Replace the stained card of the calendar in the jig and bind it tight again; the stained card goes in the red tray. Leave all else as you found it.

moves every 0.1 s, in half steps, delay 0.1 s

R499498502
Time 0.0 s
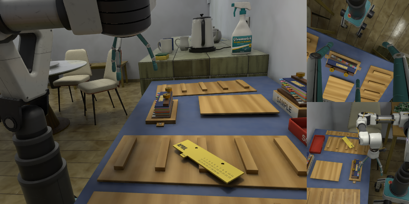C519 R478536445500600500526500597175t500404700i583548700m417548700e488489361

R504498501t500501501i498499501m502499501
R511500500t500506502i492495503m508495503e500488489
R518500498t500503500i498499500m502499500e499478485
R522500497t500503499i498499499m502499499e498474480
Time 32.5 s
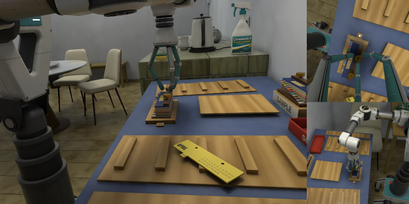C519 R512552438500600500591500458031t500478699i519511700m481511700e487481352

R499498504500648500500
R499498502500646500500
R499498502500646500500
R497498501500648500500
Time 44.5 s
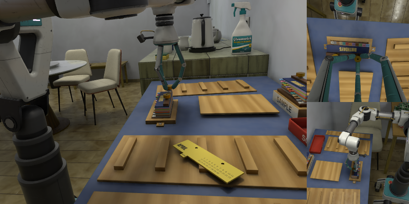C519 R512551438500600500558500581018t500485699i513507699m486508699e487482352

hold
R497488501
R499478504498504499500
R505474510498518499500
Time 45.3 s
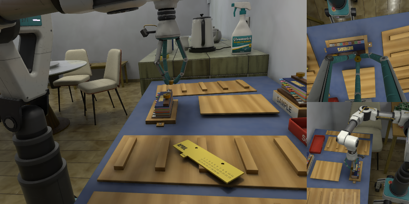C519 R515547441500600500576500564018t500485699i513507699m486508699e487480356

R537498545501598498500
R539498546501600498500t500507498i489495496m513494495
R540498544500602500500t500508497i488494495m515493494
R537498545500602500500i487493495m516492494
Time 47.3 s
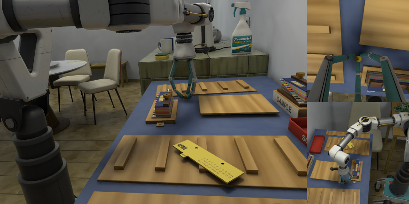C519 R530567457500600500446500416018t500485699i513507700m486508699e488489378

Rm511494496
hold
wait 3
R498498499500502500500
hold
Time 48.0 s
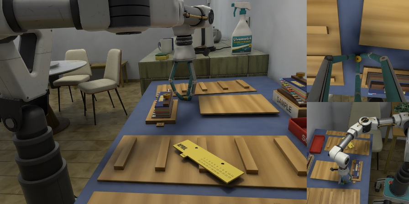C519 R530569457500600500446500416018t500484699i513507700m486508699e488490378

hold
hold
R498500499t500503499i495499498m506497498
Rt500499500i499500500m500500501
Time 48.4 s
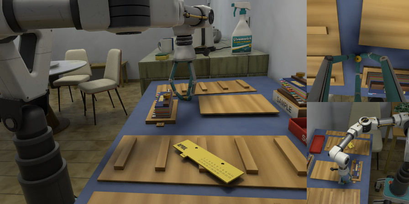C519 R530569456500600500445500417018t500484699i513507700m486508699e488490378

Ri501501500m499500500
R497498501t500498500i502501500m499501500
Rt500498500i502501500m499501499
Rt500497500i502501500m498502500
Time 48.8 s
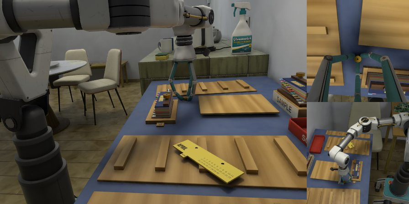C519 R530569456499600500445500417022t500482699i515508700m484508700e488490378

Rt500496500i505503500m496502500
Ri504503500m497502500
Rt500498501
Rm499501500
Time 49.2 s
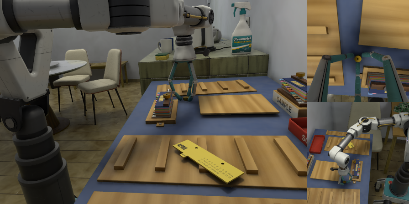C519 R530569456499600500445500417032t500478699i520511700m481511699e488490378

R500490500
R500476500
R498464499498506499500
R497462501498518499500
R497460501500540500500
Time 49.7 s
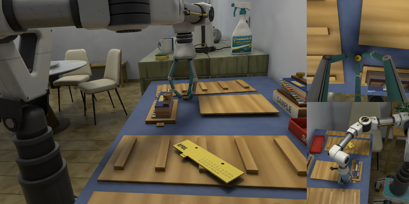C519 R530566456500600500444500417033t500477700i520511700m480511699e488488378

R497456501500562500500
R498450499500580500500
R497448501501590498500
R497448501500596500500
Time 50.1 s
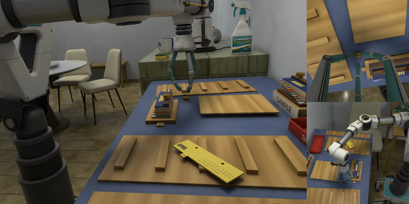C519 R530558456500600500421500439033t500477700i520511700m480511699e488484378

R497446501500596500500
R496448494500596500500
R490456486500594500500
R480468467500590500500t500499500i501501500
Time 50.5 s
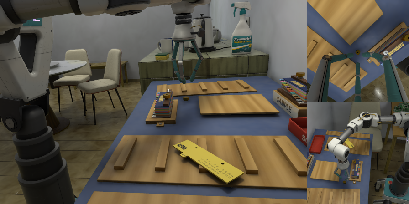C519 R530549456500600500400500493033t500477700i520511700m480511699e488479377

R469482444500588500500
R457490423500588500500
R448498407500592500500
R443500397499594502500t500499500m499501500e489488386
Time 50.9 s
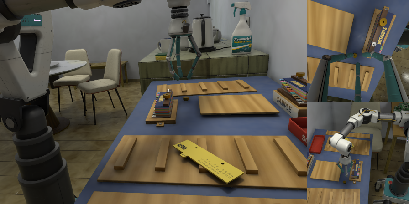C519 R525545448501600500411500546034t500476700i521512700m480511699e488476366

R442502395499596502500
R444502400499592502500
R447502409499584502500
R457502428499570502500
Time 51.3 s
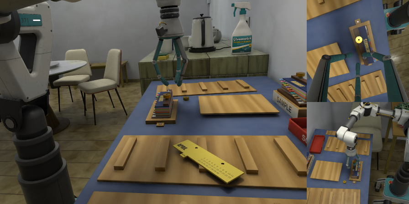C519 R515546430501600500450500587036t500475700i521512700m479512699e485473346

R469500451499550502500
R482500473499530502500
hold
hold
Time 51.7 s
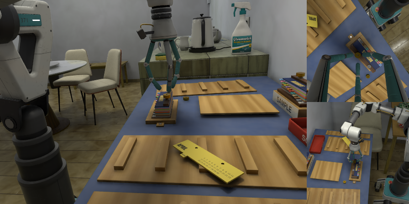C519 R509546419501600500482500598036t500475700i521512700m479512699e481472334

hold
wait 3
R499498504
hold
hold
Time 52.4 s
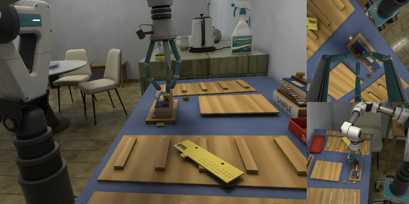C519 R509546418500600500484500599036t500475700i521512700m479512699e481473334

R499498504
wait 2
R497500501500508500500
R497502501500518500500
R499506502500528500500
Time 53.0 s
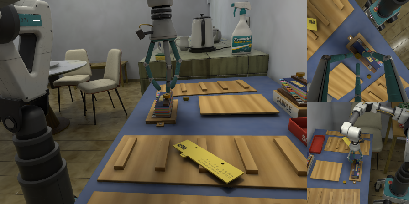C519 R509546419500600500487500599036t500475700i521512700m479512699e481473334

R499508504500534500500
R499512504500536500500
R499518502500532500500t500502500i498499500m502499500
R499522502500522500500t500505499i494497499m505497499
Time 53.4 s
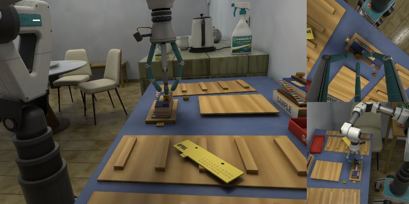C519 R509548419500600500507500600036t500476700i521512700m479512699e482473334

R499524502t500502500i499499500m501499500
R499516502
hold
hold
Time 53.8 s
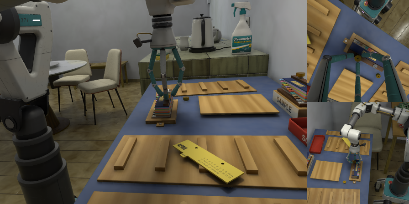C519 R509552419500600500514500599031t500478700i519510700m481511699e482475334

R497500503t500503500i497499500m502499500
Rt500503499i497499499
Rt500507498i491495498m508496498
R499498502t500502500i498499500m502499500
Rt500503499i496498499m504498499
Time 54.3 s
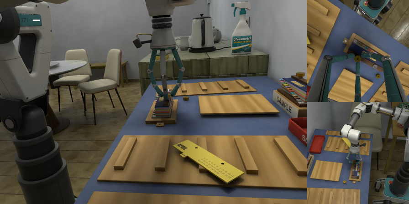C519 R509553419500600500514500599023t500482699i515509699m484509699e482475334

Rt500507498i492495497m508495497
Rt500511496i487492495m513492495
hold
Rt500511497i487492495m513493496
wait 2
R499500504500474500500t500512496i484491494m515491494
R499504504500446500500t500513496m516491494
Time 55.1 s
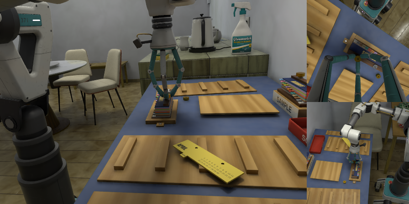C519 R509553419500600500514500599018t500484698i513507698m486508699e482475334

R499504504498430499500
R499502502498430499500i485489494m517493494
R499502502500434500500i486487494m519495494
R499502502500438500500i487485494m520497494
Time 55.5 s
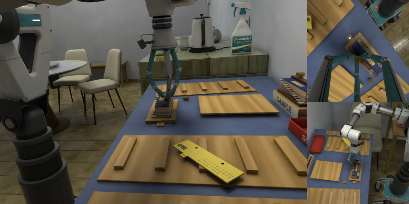C519 R509553419500600500479500598017t500485698i511510698m485504698e482476335

R499502502500444500500i488484494m520500494
R497502503498450499500i489481493m521502494
R497502503498452499500i491480493m522503494
R499502502500452500500i493479494m520499494
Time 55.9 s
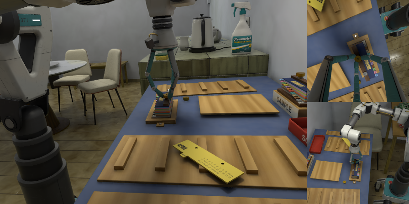C519 R509553419500600500447500585017t500485698i508512698m486505698e482477334

R499500502500452500500
R499500502500454500500i494479495m517496494
R499502502500454500500i492479494
R498502499500456500500i488483493m511492495
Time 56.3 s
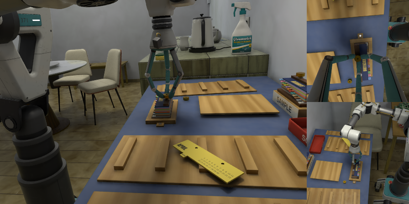C519 R509553419500600500425500567017t500484698i513508698m491510698e482478335

R498502499500468500500i485485493m507490496
hold
hold
Ri484486492m507490496
